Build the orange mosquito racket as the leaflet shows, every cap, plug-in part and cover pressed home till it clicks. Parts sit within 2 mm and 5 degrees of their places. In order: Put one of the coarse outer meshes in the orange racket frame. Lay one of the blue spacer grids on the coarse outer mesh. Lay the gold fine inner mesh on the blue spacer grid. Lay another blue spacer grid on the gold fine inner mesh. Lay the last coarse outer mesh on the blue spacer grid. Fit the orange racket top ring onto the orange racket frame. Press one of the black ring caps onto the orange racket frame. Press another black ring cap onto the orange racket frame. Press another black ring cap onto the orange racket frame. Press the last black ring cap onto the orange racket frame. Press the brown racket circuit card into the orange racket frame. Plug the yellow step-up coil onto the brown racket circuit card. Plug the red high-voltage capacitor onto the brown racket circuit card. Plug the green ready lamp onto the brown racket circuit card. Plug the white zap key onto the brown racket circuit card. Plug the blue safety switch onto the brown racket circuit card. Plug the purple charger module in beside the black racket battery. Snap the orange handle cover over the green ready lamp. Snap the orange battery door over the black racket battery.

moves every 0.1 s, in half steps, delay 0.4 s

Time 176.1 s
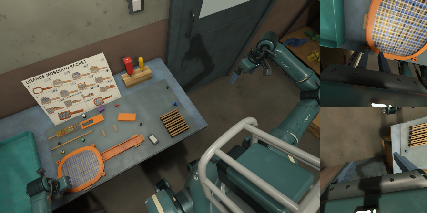C563 R608671379501600499413500451110e665646341 L402731256500600499587501550028e442661195

L573498576e482506558
L570498576
L571502574
L573502576
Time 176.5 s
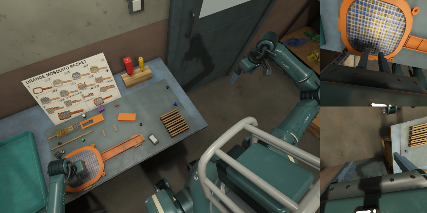C563 R608671379501600499413500451110e665646341 L417729273499600499587501550028e439663203

L573502576
L573502576
L573504576
L571506574
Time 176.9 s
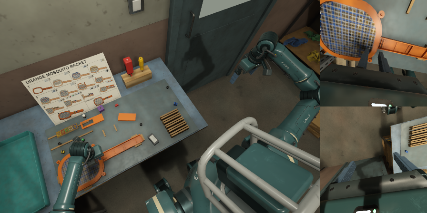C563 R608671379501600499413500451110e665646341 L432729290499600499587501550028e435666216

L571506574
L571506574e520508585
L573508576e527508588
L573508576e533506587
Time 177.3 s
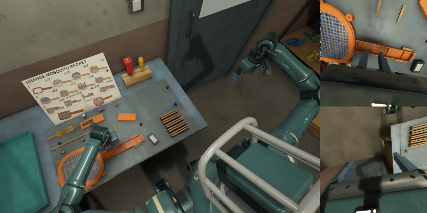C563 R608671379501600499413500451110e664646341 L448730307499600499587501550028e435669234

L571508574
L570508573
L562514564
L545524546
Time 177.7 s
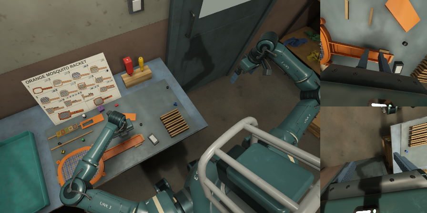C563 R608671379501600499413500451110e665646341 L463731324499600499587501550028e439672255

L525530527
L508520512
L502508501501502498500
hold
